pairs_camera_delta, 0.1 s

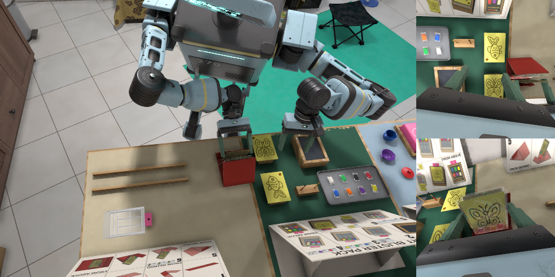R 104 49 1012, 13 99 -5, -98 12 -16, 93. L 284 29 928, -7 76 65, -100 -8 -1, 74. Base. Camera 969, 6 -52 -85

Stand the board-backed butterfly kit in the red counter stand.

R: position x=+0 y=+7 z=+5 rotation rx=+0.2 ry=+0.1 rz=+0.2 grip=-13 | base forward=+0 left=+0 turn_left=+0.0
